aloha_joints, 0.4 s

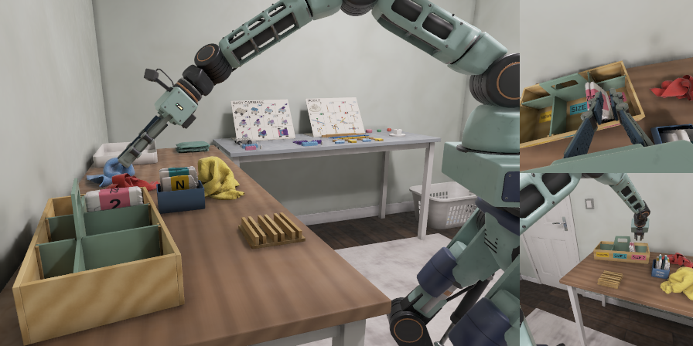R joints 4 52 8 69 41 24 -64, 828 107 182, 63 35 -70, 51 -86 2, 17. Torso joints 353. Base. Camera 442 838 328, 13 -96 -24, -99 -13 -2
[0.061, 0.906, 0.134, 1.200, 0.712, 0.416, -1.126, 0.12, 0.353, 0.000, 0.000, 0.000]

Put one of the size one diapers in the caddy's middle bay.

[0.271, 0.829, 0.223, 1.356, 0.779, 0.412, -1.306, 0.12, 0.352, 0.000, 0.000, 0.000]
